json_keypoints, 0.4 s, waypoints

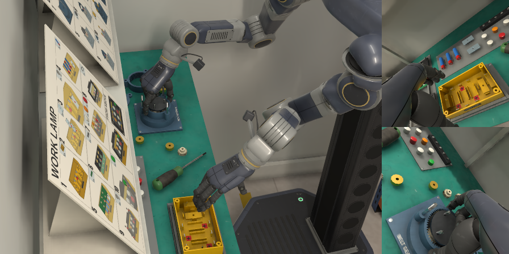R 474 -216 833, -1 0 -100, 91 42 -1, 52, tips 16 1 125, 15 92 125, 6 45 63, -10 44 55, -22 42 51. L 426 247 939, 0 0 -100, -100 0 0, 96, tips 15 12 123, 21 -106 124, 4 -106 125, -13 -107 122, -28 -104 102. Base. Camera 794 1168 2146, -21 -68 -70, -96 27 3
{"right": {"points": [474.6, -216.1, 952.7, 441.1, -231.0, 832.9, 506.5, -200.8, 832.5], "thumb": [15.8, 1.4, 124.7], "index": [15.2, 92.0, 125.5], "middle": [6.2, 44.8, 62.9], "ring": [-9.7, 43.5, 55.5], "little": [-22.1, 41.9, 51.1]}, "left": {"points": [425.8, 247.2, 1058.9, 367.7, 247.0, 939.0, 483.7, 247.0, 938.9], "thumb": [15.1, 12.0, 123.1], "index": [21.1, -105.7, 124.2], "middle": [4.0, -106.2, 125.3], "ring": [-12.5, -106.9, 121.5], "little": [-28.1, -104.4, 102.2]}, "base": [0.0, 0.0, 0.000]}

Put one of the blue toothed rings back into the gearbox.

{"right": {"points": [474.6, -220.5, 1009.1, 437.9, -236.8, 889.2, 510.0, -203.6, 888.9], "thumb": [16.1, -4.2, 124.7], "index": [15.3, 98.4, 125.6], "middle": [6.2, 43.8, 65.9], "ring": [-9.7, 42.5, 57.5], "little": [-22.1, 40.9, 52.1]}, "left": {"points": [425.7, 247.2, 1059.1, 367.6, 246.9, 939.1, 483.6, 246.9, 939.1]}, "base": [0.1, 0.0, 0.000]}
